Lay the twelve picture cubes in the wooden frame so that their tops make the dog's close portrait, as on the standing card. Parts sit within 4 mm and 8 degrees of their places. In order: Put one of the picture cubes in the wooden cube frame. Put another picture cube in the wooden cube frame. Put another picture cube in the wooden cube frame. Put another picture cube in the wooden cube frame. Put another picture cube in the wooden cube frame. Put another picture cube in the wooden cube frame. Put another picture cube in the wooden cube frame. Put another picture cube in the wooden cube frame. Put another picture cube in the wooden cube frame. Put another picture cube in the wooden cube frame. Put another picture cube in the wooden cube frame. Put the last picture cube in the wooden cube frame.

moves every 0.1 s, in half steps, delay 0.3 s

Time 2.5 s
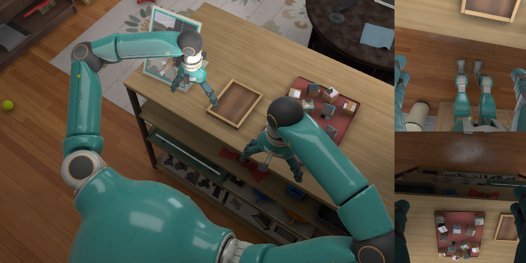C559 R534722353500600501413499550126t500425646i512574647m488574647e568676287 L485750432501600500587499450126t500575645i512426647m488426647e410703433

hold
L485498497
L461494492
L432490485
L409488481
L397488478
L394486478
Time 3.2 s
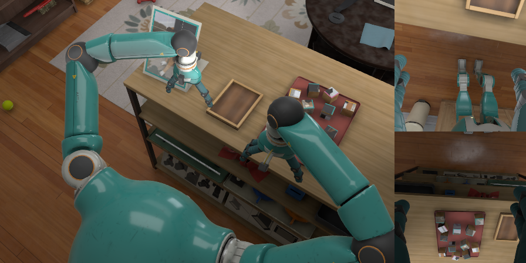C559 R534722353500600501413499550126t500425646i512574647m488574647e568676287 L474749430501600501587499450126t500575645i512426647m488426647e402703432

L397486478
L397486478
L395486477
L394486478
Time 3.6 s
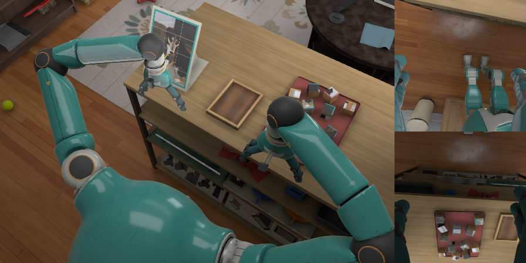C559 R534722353500600501413499550126t500425646i512574647m488574647e568676287 L453746426501600501587499450126t500575645i512426647m488426647e379703425

L395486480
L397486478
L412488481
L434492485
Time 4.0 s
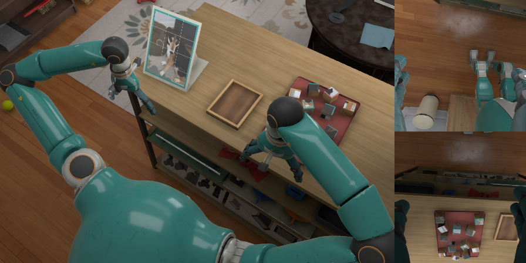C559 R534722353500600501413499550126t500425646i512574647m488574647e568676287 L430743421501600501587499450126t500575645i512426647m488426647e357704411

L464496492498500501500
L487498498
hold
hold
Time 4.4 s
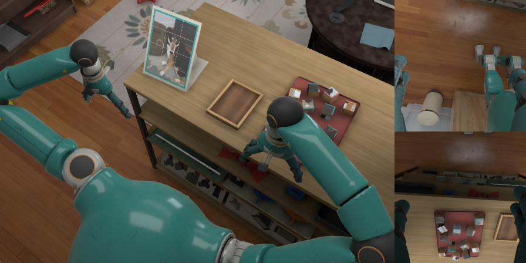C559 R534722353500600501413499550126t500425646i512574647m488574647e568676287 L415741418501600501587499450126t500575645i512426647m488426647e346705397

R497500500500498500500
R490496504506488500500
R478494508510476499500
R468492512517462498500
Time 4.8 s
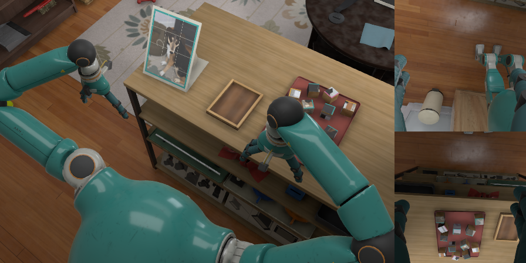C559 R533722353500600501413499549126t500425646i512574647m488574647e568676287 L415741418501600500587500450126t500575645i512426647m488426647e346705397

R461492516520452499500
R456492517520448496500
R456494517520450493500
R466494513518462493500
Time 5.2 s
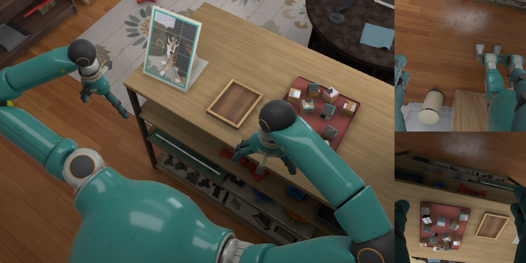C559 R526720357499599514402496519126t500425646i512574647m488574647e567675286 L415741418501600500587500450126t500575645i512426647m488426647e346705397

R478496508512474495500
R490498504507486499500
R496500501
hold
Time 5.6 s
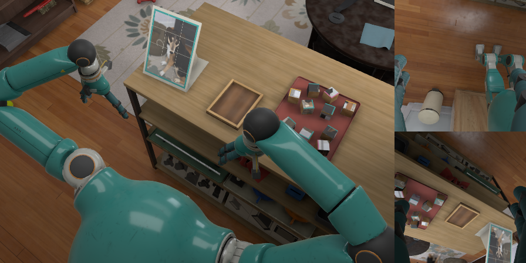C559 R519719359499597524400500494126t500425646i512574647m488574647e565674286 L415741418501600500587500450126t500575645i512426647m488426647e346705397

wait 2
R503500500
R507498502502498499500
R511498506503494497500
R518498508505490496500
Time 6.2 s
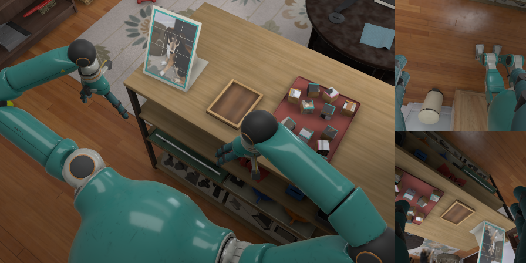C559 R519719360498597526400500492126t500425646i512574647m488574647e566674286 L415741418501600500587500450126t500575645i512426647m488426647e346705397

R525496510506488495500
R529496512507486496500e508508485
R534496515509484495500e507508481
R541494517511480491500e510512481
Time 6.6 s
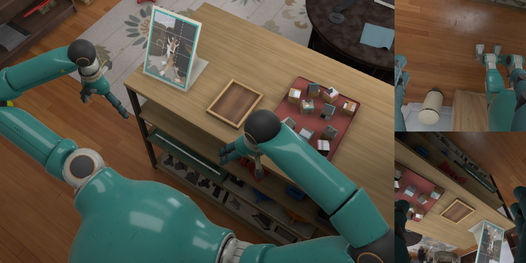C559 R522718361499596528401503487126t500425646i512574647m488574647e568676285 L415741418501600500587500450126t500575645i512426647m488426647e346705397

R547494518511476488500e513516481
R553494518512474487500e513518478
R558496518514474485500e514522477
R563498517514472483500e516524476
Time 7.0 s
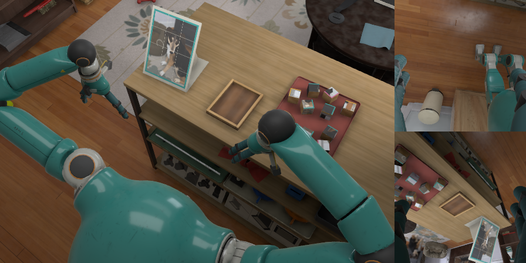C559 R530717365500594535404509474126t500425646i512574647m488574647e570679281 L415741418501600500587500450126t500575645i512426647m488426647e346705397

R567500516513468481500e517526477
R570504516513466478500e519528479
R571508515512464477500e520532480
R571512515510462472500e520534483
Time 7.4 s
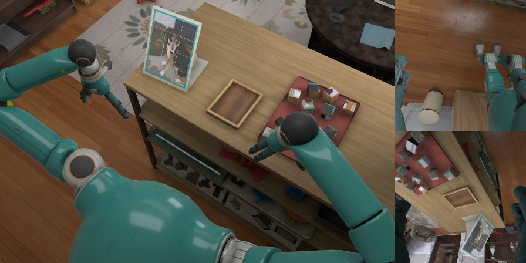C559 R546716369503589545416526453126t500425646i512574647m488574647e573684276 L415741418501600500587500450126t500575645i512426647m488426647e346705397

R573516517509462471500e521538484
R573518514508460469500e521540487
R571524515508458467500e521540487
R567530516507458465500e522542492
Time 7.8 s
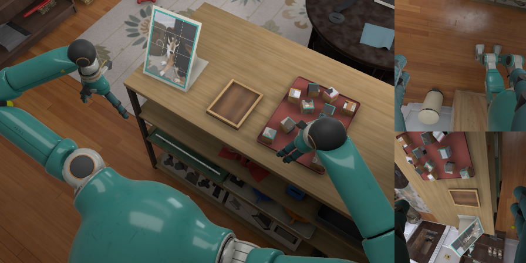C559 R560718372506585552435543437126t500425646i512574647m488574647e578692272 L415741418501600500587500450126t500575645i512426647m488426647e346705397

R563536517504458465500e521542497
R558540518503456463500e521546500
R554542519501454462500e520544504
R547546520499454462500e519542507
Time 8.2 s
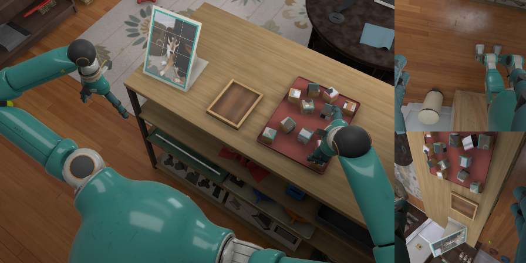C559 R578725375509580559475559423126t500425646i512574647m488574647e583701270 L415741418501600500587500450126t500575645i512426647m488426647e346705397

R541550523499454462500e519542510
R531548526499454462500e519542516
R526554527497454463500e516538515
R522552529497454463500e514536519
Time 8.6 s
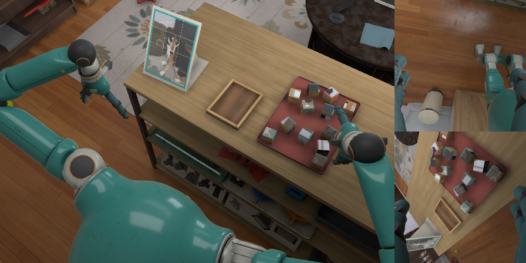C559 R589735380511578562521559422126t500425646i512574647m488574647e587711272 L415741418501600500587500450126t500575645i512426647m488426647e346705397

R516550528497456463500e513534521
R509548529497458463500e511530522
R504546529497458466500e509522519
R499544527497460469500e507520520
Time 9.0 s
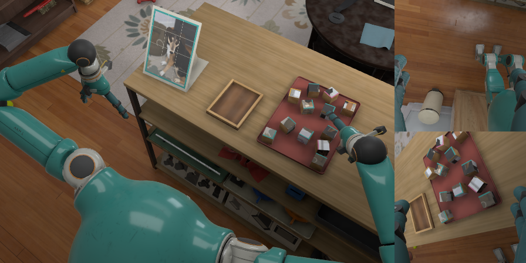C559 R594747386511577563561545435126t500425646i512574647m488574647e590719276 L415741418501600500587500450126t500575645i512426647m488426647e346705397

R498540525495462470500e507520520
R497536524496466471500e507520523
R494532521497468476500e506518519
R493528519497472479500e504518517
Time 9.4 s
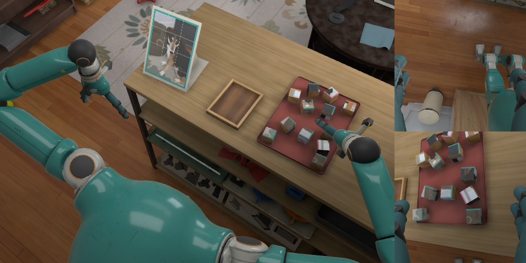C559 R595756391510577563584527454126t500425646i512574647m488574647e592724281 L415741418501600500587500450126t500575645i512426647m488426647e346706397

R493524517497476481500e503510516
R493518514500480484500
R495516510500484487500
R497514508498490491500
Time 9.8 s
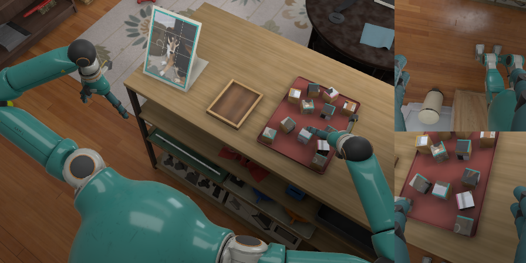C559 R593764396510577563597507477126t500425646i512574647m488574647e593728285 L415741418501600500587500450126t500575645i512426647m488426647e346705397

R500504506499494496500
hold
hold
hold
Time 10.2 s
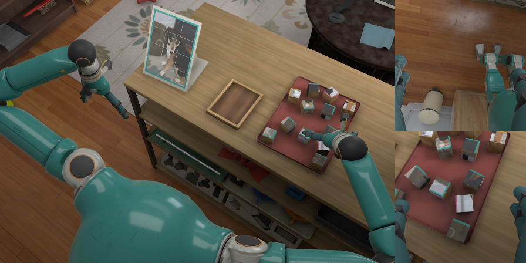C559 R593766398509577563599500485126t500425646i512574647m488574647e594729287 L415741418501600500587500450126t500575645i512426647m488426647e346705397

R499520511t500507500i500494500m500494500
R498542523t500512500i500488500m500488500
R499554527t500511500i500489500m500489500
R501554523502502499500t500509499i500490499m500490499
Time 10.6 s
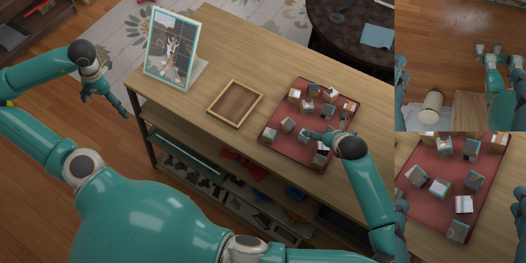C559 R593768399509577563599500486126t500426646i512573647m488572647e594731288 L415741418501600500587500450126t500575645i512426647m488426647e346705397

R500550513t500507500i500489500m500489500
R500540506t500506500i500489500m500489500
R500522500t500506500i500488500m500488500
Rt500506500i500489500m500489500
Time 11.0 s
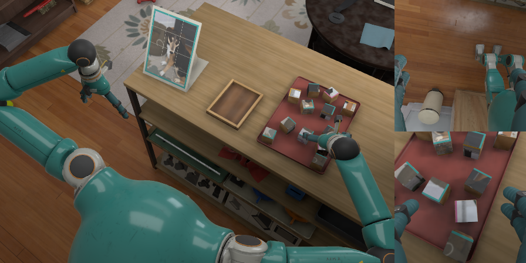C559 R593779404510577564599500485101t500440646i512558647m488558647e594738292 L415741418501600500587500450126t500575645i512426647m488426647e346705397

R500500500t500507500i500489500m500489500
Rt500508500i500488500m500488500
Rt500509500i500488500m500488500
Rt500509500i500495500m500495500
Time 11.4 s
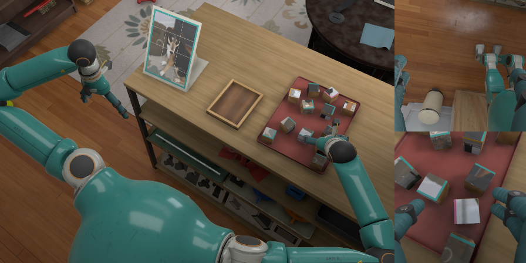C559 R593782404510576564599500485081t500447646i512544647m488544647e594740292 L415741418501600500587500450126t500575645i512426647m488426647e346705397

Rt500509500i500495500m500495500
Rt500509500i500496500m500496500
Rt500500499i500498500m500498500
Rt500507499i500492499m500492499
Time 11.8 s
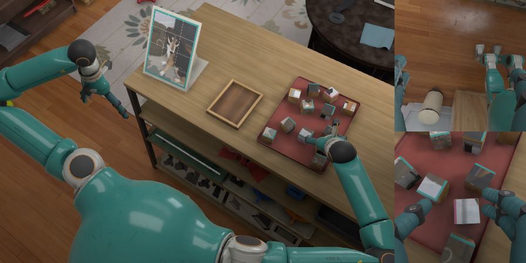C559 R593783404510577564599500485061t500457646i512535647m488535647e594740292 L415741418501600500587500450126t500575645i512426647m488426647e346705397

Rt500505500i500499500m500499500
Rt500505500
R502500496t500503500i500499500m500499500
R508502485t500502500i500501500m500501500
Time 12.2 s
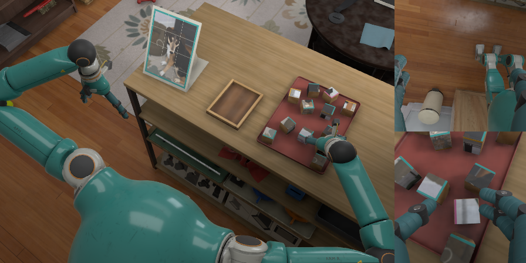C559 R593783404510577564599500485048t500464645i512529646m488529646e594740292 L415741418501600500587500450126t500575645i512426647m488426647e346705397

R510506478500498500500
R508510485
R502516496
R500530500
